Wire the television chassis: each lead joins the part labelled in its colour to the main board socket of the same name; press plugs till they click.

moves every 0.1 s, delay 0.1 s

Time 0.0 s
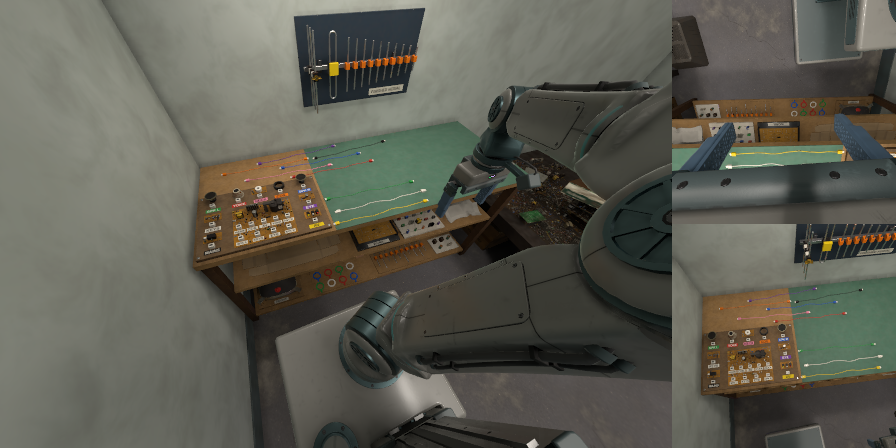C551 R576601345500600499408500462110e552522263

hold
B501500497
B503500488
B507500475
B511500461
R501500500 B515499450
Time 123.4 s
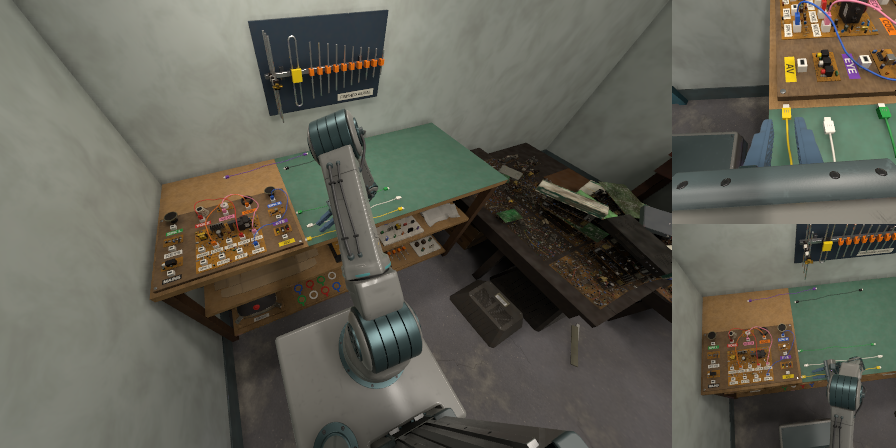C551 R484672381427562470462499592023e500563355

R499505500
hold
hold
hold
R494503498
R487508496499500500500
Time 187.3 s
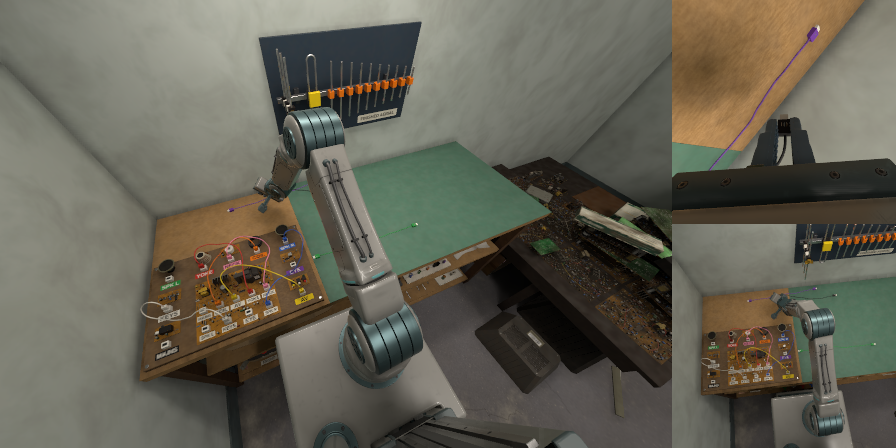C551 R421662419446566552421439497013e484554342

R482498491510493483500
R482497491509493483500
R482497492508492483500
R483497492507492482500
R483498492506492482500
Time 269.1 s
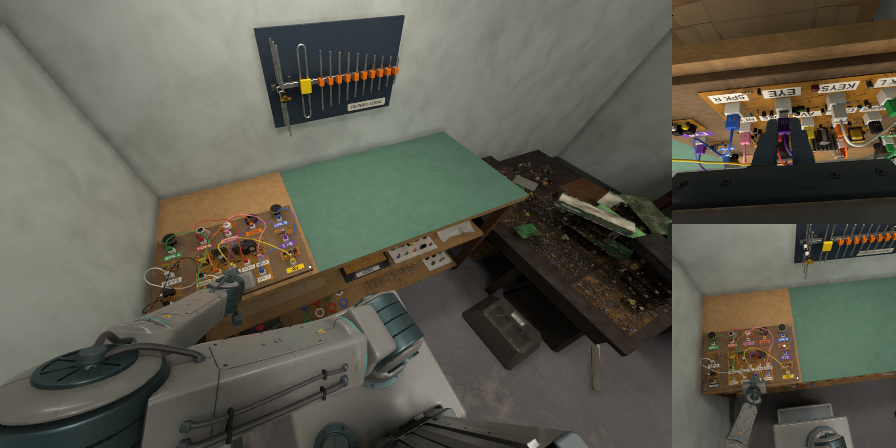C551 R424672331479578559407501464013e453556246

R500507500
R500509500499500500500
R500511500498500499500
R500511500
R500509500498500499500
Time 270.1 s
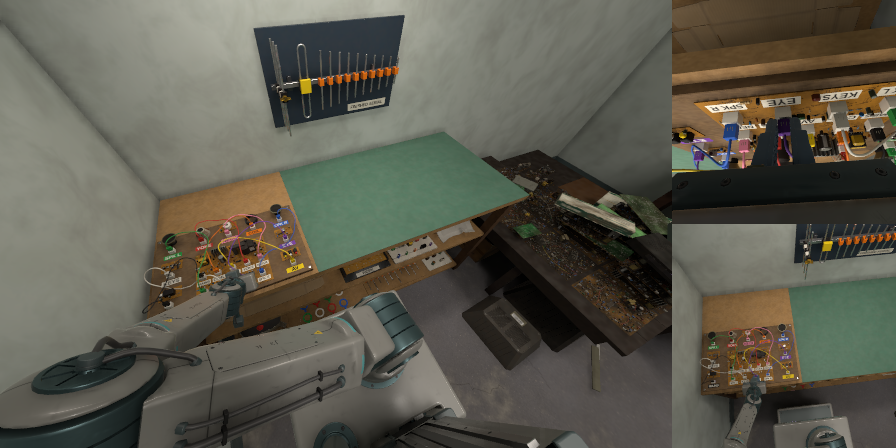C551 R424674331479578558407501464013e452557246

hold
hold
R500497500501500500510
hold
hold
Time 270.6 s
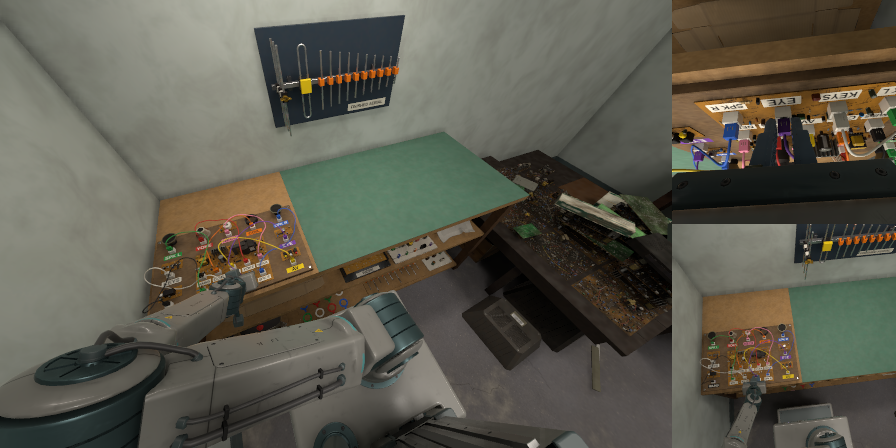C551 R424674331479578559407501464023e452558246

R501501500500500500500
R501500500
R502495497
R504489495
R507477493498500500500
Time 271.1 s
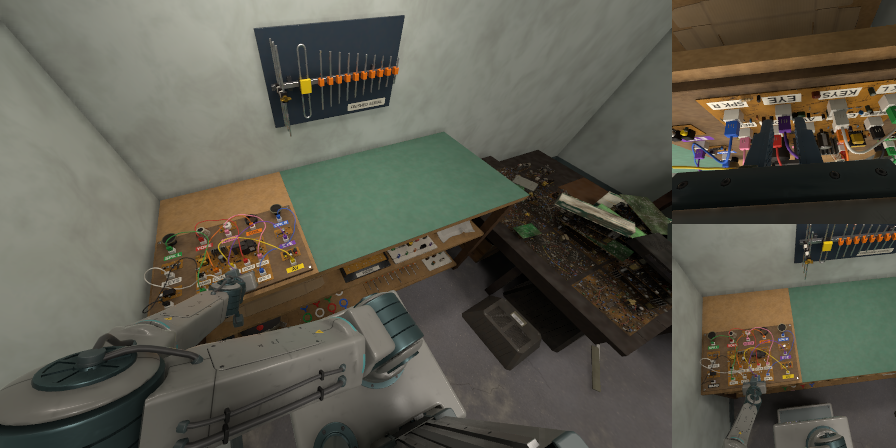C551 R424672331479578559407501464023e453556245

R511466494497500499500
R513456500495500498500
R514452506493500497507
R516451515492500497500
R518454522492500497512
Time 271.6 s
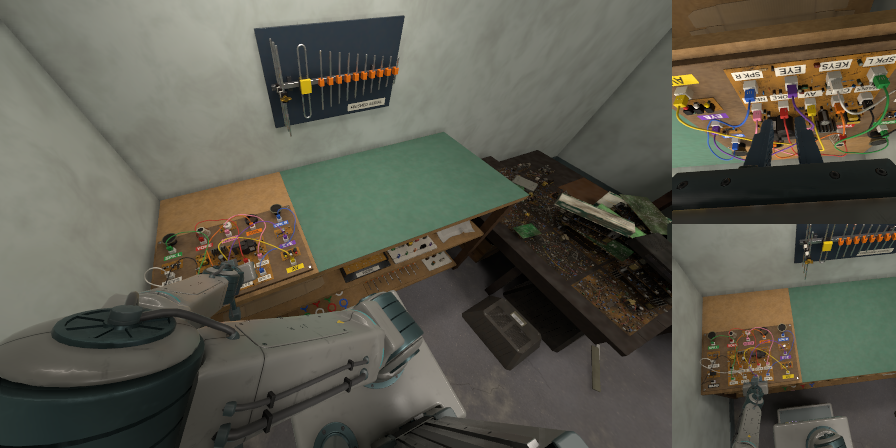C551 R430653330481583552407501464030e474533255

R521459527493501497500
R524464531493501497507
R527471535493500497500
R529477537492500497507
R527484536493500498500
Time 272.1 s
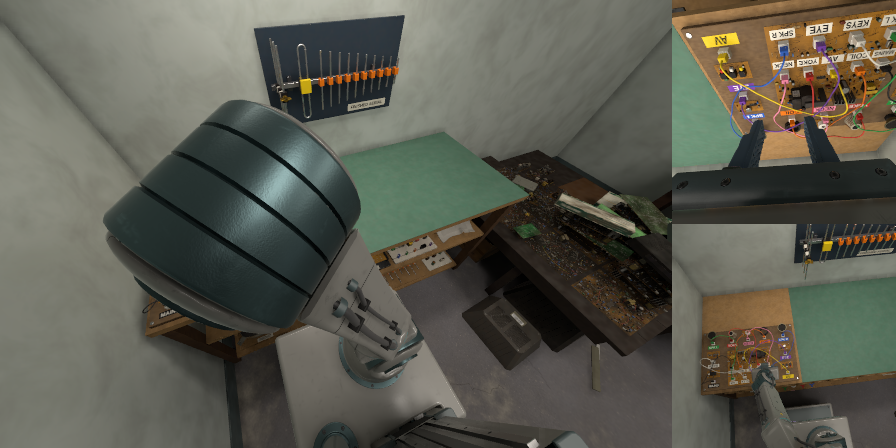C551 R441635345485590540407501464050e495521277

R525488532494500498507
R520491525496500498500
R515494520496500498500
R509496513
R506498508
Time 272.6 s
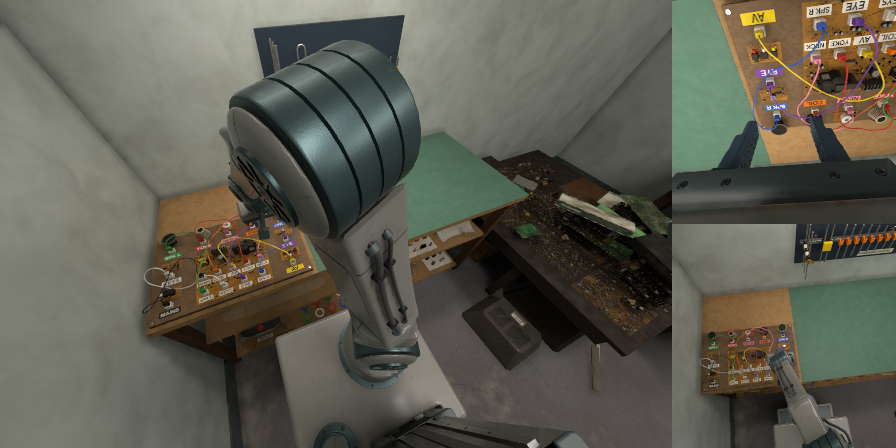C551 R451630359488594532407500464058e499520285

R503499503
R502500501500500500503
hold
R500500500
hold
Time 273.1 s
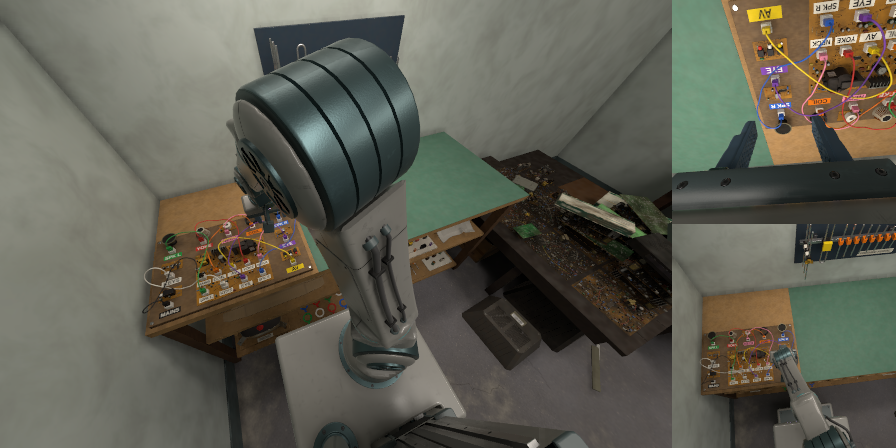C551 R452630360488594531407500464061e500520285

hold
hold
hold
hold
hold
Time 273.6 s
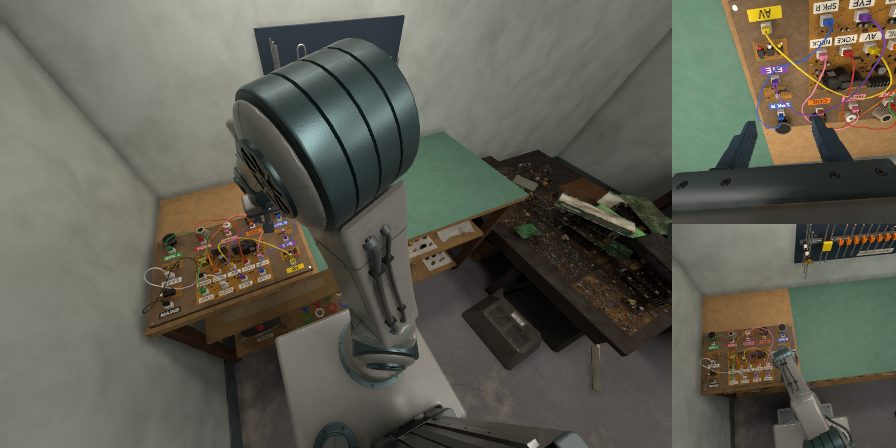C551 R452630360488594531407500464061e500520285

hold
hold
hold
hold
hold
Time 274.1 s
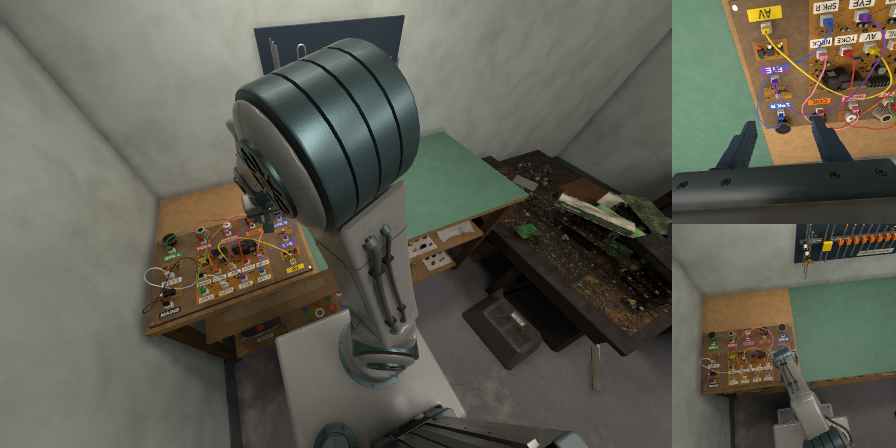C551 R452630360488594531407500464061e500520285

done
